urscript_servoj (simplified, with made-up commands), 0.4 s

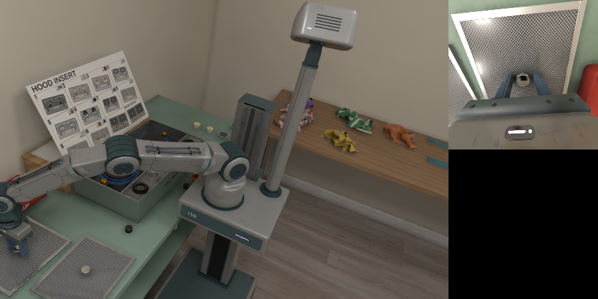R joints 39 71 -17 51 19 60 -55, 540 -496 862, 0 0 -100, 0 -100 0, 46. Torso joints 592. Base. Camera 989 264 1834, -79 -25 -56, -40 90 16
servoj([0.6806, 1.2473, -0.3012, 0.8839, 0.3360, 1.0502, -0.9518])
rq_move(149)
set_torso([0.592])
set_base([0.000, 0.000, 0.0000])

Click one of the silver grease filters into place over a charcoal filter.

servoj([0.6808, 1.2483, -0.3013, 0.8819, 0.3359, 1.0511, -0.9513])
rq_move(255)
set_base([0.000, 0.000, -0.0001])
